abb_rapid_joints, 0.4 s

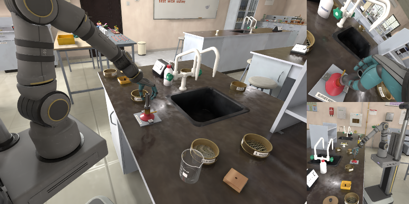R joints -15 4 -17 130 -52 24 79, 449 -60 122, -1 0 -100, 81 -59 -1, 28, tips 12 19 104, 20 60 105, 5 60 105. Torso joints 570. Camera -61 -490 503, 68 52 -52, 62 -78 2
MoveAbsJ [-15.0,3.7,-16.8,130.0,-52.1,24.3,78.9], vmax, fine, tool0;
g_MoveTo 28.2;
Set_thumb [12.3,19.1,104.1];
Set_index [19.7,60.2,104.6];
Set_middle [4.9,59.6,104.9];
Set_torso [570.1];

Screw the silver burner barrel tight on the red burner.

MoveAbsJ [-2.8,1.6,-13.1,132.3,-2.5,9.6,3.5], vmax, fine, tool0;
g_MoveTo 27.8;
Set_thumb [11.9,18.7,104.1];
Set_index [19.7,59.7,104.6];
Set_middle [4.9,59.3,104.9];
